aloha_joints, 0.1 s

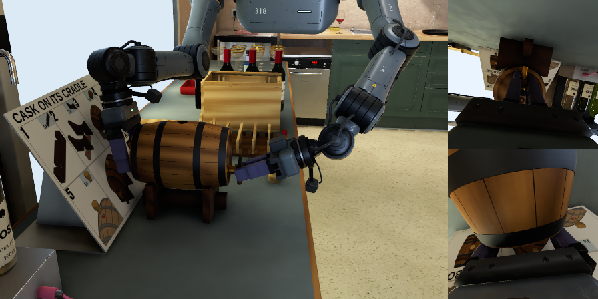R joints 45 -2 9 59 22 -101 57, 663 -266 107, 7 20 -98, 99 10 9, 92. L joints 60 13 -72 39 -45 38 26, 637 -25 92, 10 -92 -37, 99 10 0, 17. Torso joints 491. Base. Camera 1455 124 464, -91 -21 -36, -22 97 0
[1.049, 0.228, -1.254, 0.675, -0.785, 0.662, 0.458, 0.18, 0.779, -0.034, 0.160, 1.035, 0.383, -1.766, 0.991, 0.98, 0.491, 0.000, 0.000, 0.000]

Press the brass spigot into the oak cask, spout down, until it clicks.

[1.059, 0.220, -1.270, 0.654, -0.789, 0.684, 0.453, 0.53, 0.780, -0.035, 0.162, 1.034, 0.383, -1.766, 0.991, 0.98, 0.491, 0.000, 0.000, 0.000]
